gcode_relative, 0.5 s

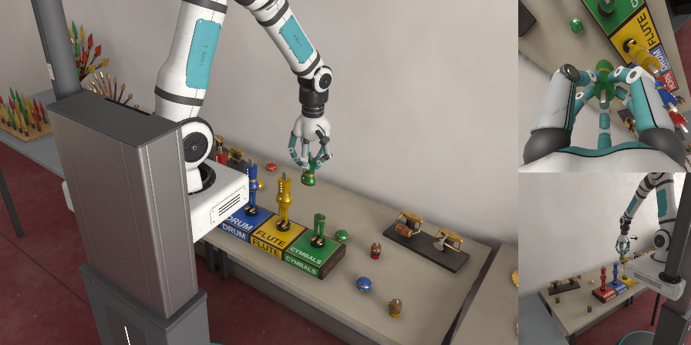R 445 -102 241, 1 0 -100, 7 100 0, 32, tips 0 -25 146, 22 -7 146, 14 18 146, -15 20 146, -20 -7 146. Base. Camera -527 -656 905, 68 51 -53, 60 -80 0

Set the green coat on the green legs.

G91 G1 X-68.6 Y-76.9 Z-4.8 A0.1 B0.0 C19.5 S17.8
